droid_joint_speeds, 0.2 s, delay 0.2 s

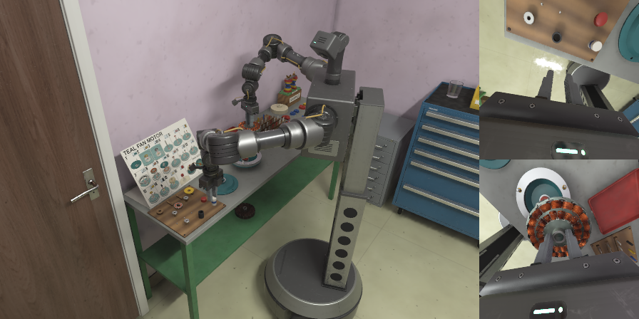R joints 107 33 -114 121 -71 5 -51, 455 -231 208, 0 0 -100, 72 -69 0, 26. L joints 97 46 -116 110 -69 -2 -45, 474 329 133, -1 0 -100, -30 -95 0, 23. Torso joints 806. Base. Camera 31 1464 1121, 23 -80 -55, -96 -27 0

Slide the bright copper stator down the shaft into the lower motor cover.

[-0.10, -0.01, -0.04, 0.16, 0.03, -0.18, 0.16, 0.86, 0.00, 0.00, 0.00, 0.00, 0.00, 0.00, 0.00, 0.79, 0.001, 0.000, 0.000, 0.00]
